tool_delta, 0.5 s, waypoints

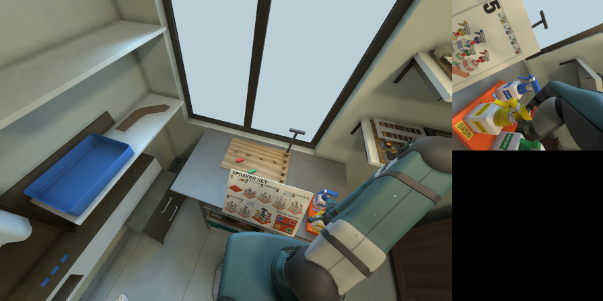R 505 828 253, 40 91 -15, 38 -1 93, 6, tips 13 32 123, 16 62 125, 7 45 63. Base. Camera 1028, 0 79 61, 100 0 0

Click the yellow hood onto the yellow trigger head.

R499500498501500500513t501490500i500510500m500500503 B500500500
